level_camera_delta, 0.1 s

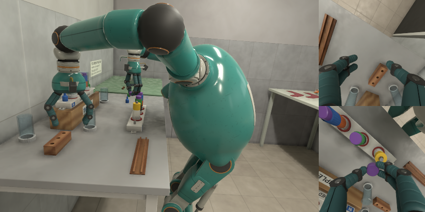R -118 218 977, -1 100 0, 68 1 -73, 20, tips 0 -19 145, 12 17 147, -12 19 146. L -253 232 582, 0 100 -1, -89 -1 -45, 66, tips 0 42 146, 12 -41 147, -12 -41 146. Base. Camera 386, 2 28 96, 100 -7 0

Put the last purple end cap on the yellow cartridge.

R515505484499497499485t500518493i500485494m500486495 L500500500500500500501t500500500i500500500m500499500 B500500500
